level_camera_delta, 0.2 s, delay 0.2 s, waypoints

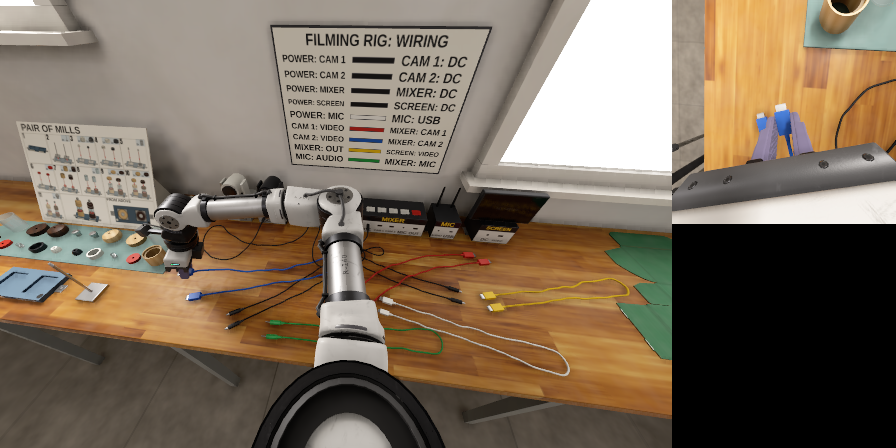R -424 538 362, -33 94 -5, -17 -1 99, 19. Base. Camera 1460, 0 70 72, 100 0 0

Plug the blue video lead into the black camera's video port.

R500491500500500500481 B499500500
